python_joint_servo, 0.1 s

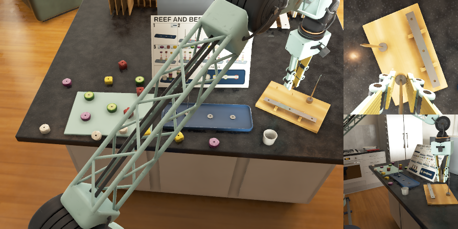R joints 41 54 67 0 58 -73, 772 -645 98, 2 -1 -100, -53 85 -2, 25. Torso joints 163. Camera -220 -251 1018, 65 6 -76, 9 -100 -1
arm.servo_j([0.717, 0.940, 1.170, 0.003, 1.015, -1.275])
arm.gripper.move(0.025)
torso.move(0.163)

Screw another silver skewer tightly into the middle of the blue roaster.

arm.servo_j([0.692, 0.869, 1.322, 0.001, 0.948, -1.545])
arm.gripper.move(0.000)
